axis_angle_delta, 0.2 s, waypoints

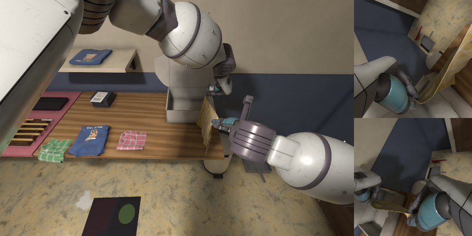R 613 -162 1061, 72 53 -45, 29 -82 -50, 0, tips 21 49 154, 30 64 155, 6 60 155. L 835 -164 1052, 58 42 -70, -11 89 44, 0, tips 17 -48 153, 30 -60 154, 5 -60 154. Base. Head 0 43. Camera 165 0 1503, 73 0 -68, 0 -100 0

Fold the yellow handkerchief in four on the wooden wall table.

right position: 0.0 0.1 -0.3; rotation: -0.99 -0.14 -0.10 0.5; gripper: 0.0; thumb: 0.2 1.7 -0.6; index: -0.1 -1.3 -0.5; middle: 0.0 -0.4 -0.2
left position: 0.0 0.1 -0.4; rotation: -0.28 0.84 0.47 2.7; thumb: 0.6 -1.7 -0.5; index: -0.1 0.8 -0.3; middle: 0.1 0.4 -0.2
base: 0.0 0.0 0.0
head: -0.1 0.0
